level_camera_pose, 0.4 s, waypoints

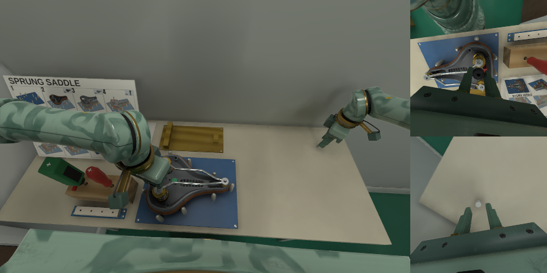R 458 578 366, -2 100 0, -63 -1 -78, 33. L -133 446 160, 0 100 -1, -92 0 39, 26. Base. Camera 615, 0 83 56, 100 0 0
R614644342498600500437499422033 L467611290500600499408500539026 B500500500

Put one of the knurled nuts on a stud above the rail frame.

L467612290500600499408501539018
